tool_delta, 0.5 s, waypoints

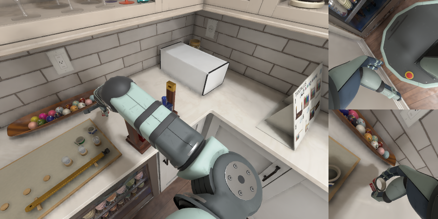R -318 578 552, -1 100 1, -50 -1 87, 37, tips 13 13 104, 20 63 105, 5 62 105, -9 36 47. L -96 1082 -247, 48 79 -37, 63 -61 -49, 81, tips 13 10 103, 18 -89 104, 3 -89 105, -11 -90 102. Base. Head -52 45. Camera 1562, 0 71 70, 100 0 0

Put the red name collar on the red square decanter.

R500500500500500500485t501515497i499492499m500492498r500499500 L500500500 B501501442
